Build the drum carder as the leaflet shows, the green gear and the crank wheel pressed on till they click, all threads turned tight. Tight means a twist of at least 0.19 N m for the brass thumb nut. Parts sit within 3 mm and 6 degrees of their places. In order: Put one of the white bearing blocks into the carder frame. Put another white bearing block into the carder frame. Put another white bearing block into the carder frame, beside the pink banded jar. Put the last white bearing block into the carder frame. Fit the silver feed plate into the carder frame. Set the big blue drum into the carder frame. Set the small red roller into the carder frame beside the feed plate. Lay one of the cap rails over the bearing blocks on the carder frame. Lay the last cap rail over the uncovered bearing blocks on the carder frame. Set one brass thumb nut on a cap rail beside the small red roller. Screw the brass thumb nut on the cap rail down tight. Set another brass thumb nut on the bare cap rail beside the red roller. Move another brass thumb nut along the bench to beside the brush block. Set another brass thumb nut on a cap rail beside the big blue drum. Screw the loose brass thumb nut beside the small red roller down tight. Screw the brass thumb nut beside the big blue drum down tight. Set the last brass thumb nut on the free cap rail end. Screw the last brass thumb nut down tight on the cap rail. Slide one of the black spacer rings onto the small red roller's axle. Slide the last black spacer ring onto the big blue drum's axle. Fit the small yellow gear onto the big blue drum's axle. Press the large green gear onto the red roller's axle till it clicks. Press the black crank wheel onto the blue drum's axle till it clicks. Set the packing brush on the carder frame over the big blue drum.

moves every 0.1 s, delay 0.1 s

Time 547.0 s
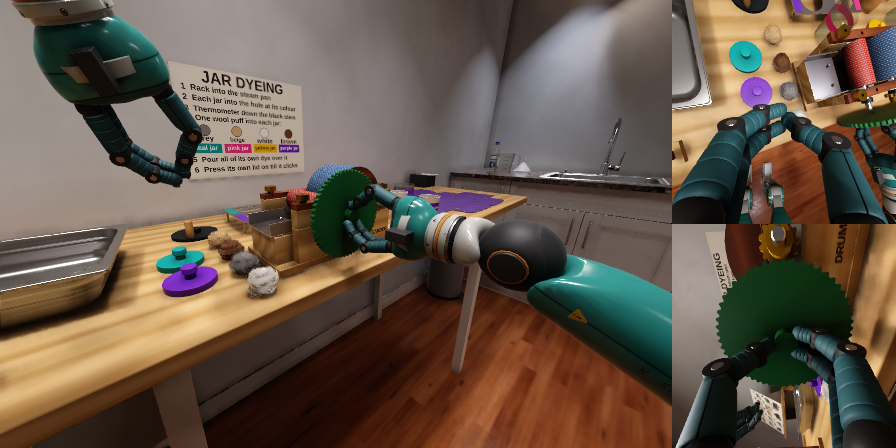C517 R507528356436504577503600497015t500484644i512517646m488515646e590548257 L452506341504581559587468538000t500502644i512497645m488498646e395464254 E479517

L531500542510488490500t500474482i500520488m500522487
L532500542510489489500t500482489i500514493m500516492
L531500542510489489500t500489494i500509496m500510495
L531501542510489489500t500495497i500504499m500505498
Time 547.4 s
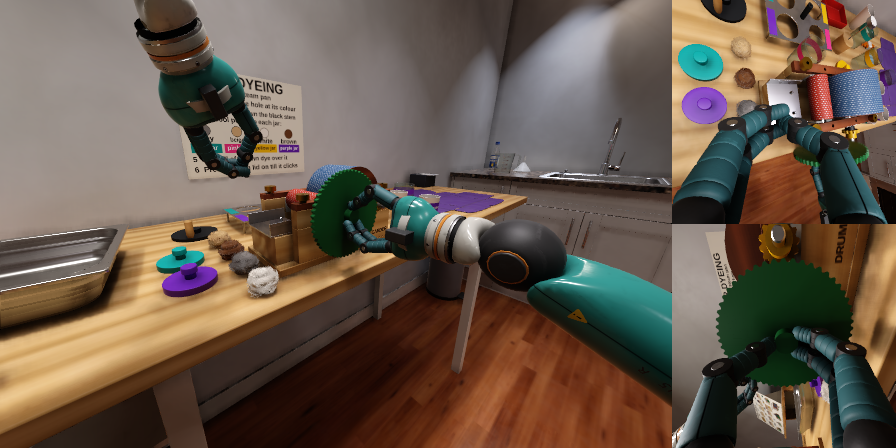C517 R507528356436504577503600497015t500484644i512517646m488515646e590548257 L464506357505573568575452546000t500500643i512497645m488499645e409469264 E479517

L531501542510489488500t500502500i500499501m500499500
L529505539509490489500t500504501i500497501m500498501
L524508533508492490500t500502500m500498500
L514506520506495494500
